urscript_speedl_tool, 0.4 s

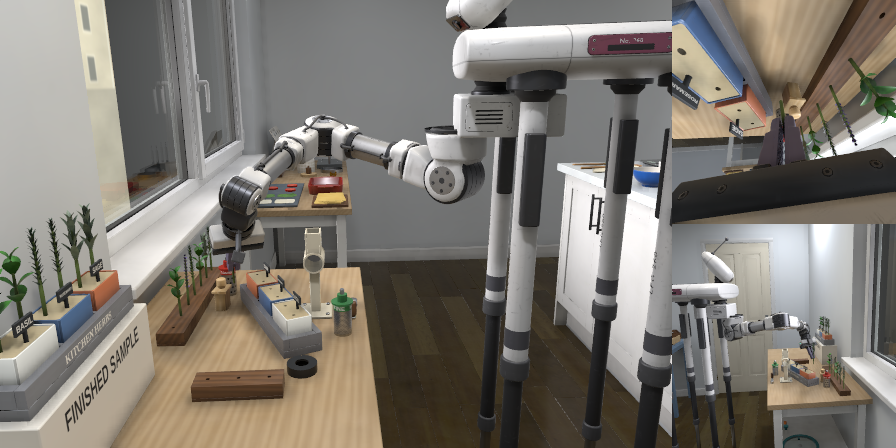R -245 399 1182, -23 82 52, -92 0 -40, 5. Base. Camera 539, -1 25 97, 100 3 0

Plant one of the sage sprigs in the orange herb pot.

speedl(in_tool([-0.040, -0.144, 0.037, 0.40, 0.01, 0.59]), a=5)
rq_move(240)
set_base([0.000, 0.000, 0.000])
